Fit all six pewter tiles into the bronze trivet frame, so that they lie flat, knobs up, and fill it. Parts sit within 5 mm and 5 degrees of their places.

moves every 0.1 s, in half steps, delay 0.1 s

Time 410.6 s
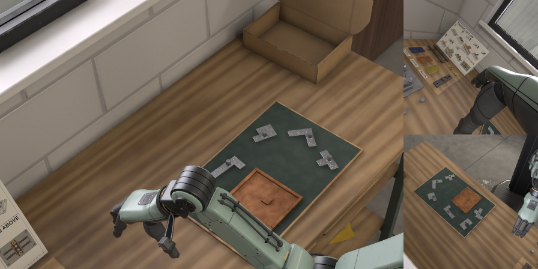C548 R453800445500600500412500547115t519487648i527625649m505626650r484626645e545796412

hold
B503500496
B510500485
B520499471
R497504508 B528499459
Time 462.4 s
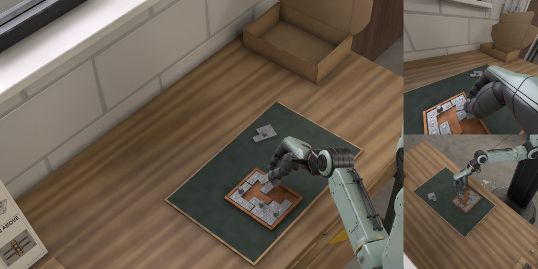C548 R528849528447585500500500600001t520541649i522568651m508554576r486552568e581802413

R452502485499452502500
R456504486497456501500
R469508491497468501500
R480512495499480502500
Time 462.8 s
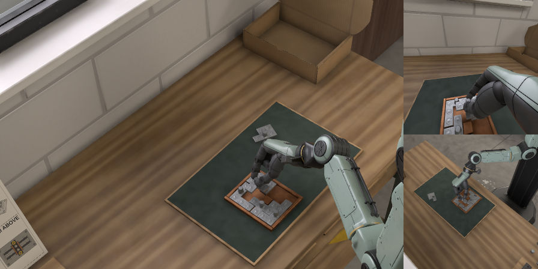C548 R518849524450585482466500594001t520541649i522568651m508554576r486552568e579801422

R491510497499490502500
hold
hold
hold
hold
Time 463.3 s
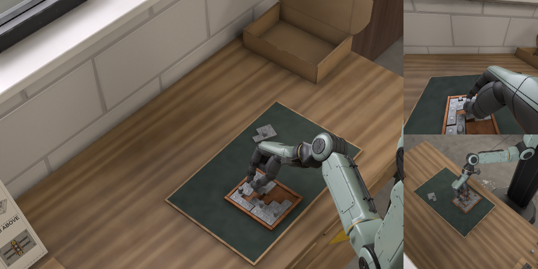C548 R517851523451584478460500592001t520541649i522568651m508554576r486552568e579801426

R502510501498508499500
R502518501499514497500t505516495
R501520498499510497500
R501514498
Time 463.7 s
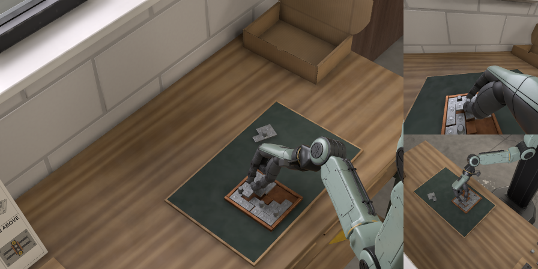C548 R517854523450585480466502594001t521541649i522568651m508554576r486552568e579801424

R500512500500500500500
R500512500502498501500
R500508500
R501508498500502500500t501516495i502485495
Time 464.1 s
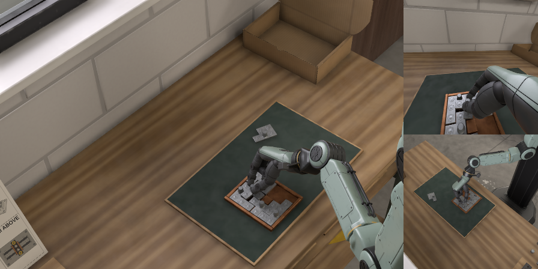C548 R517856523450585481465501594001t524540649i522568650m508554576r486552568e579801424

R500510500498504499500
R500512500498504499500
hold
hold
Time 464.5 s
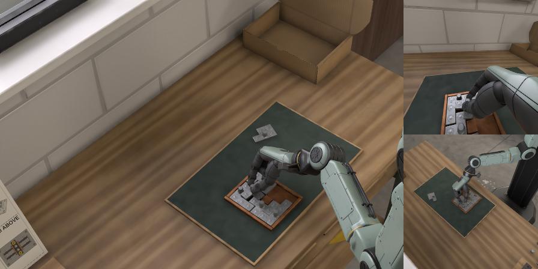C548 R517856523449584482468501595002t524540649i522567651m508554576r486552568e579801424

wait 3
R500502500501490498500t499516495
R499494502501482498500
R501496504500482500500
R501498504500484500500
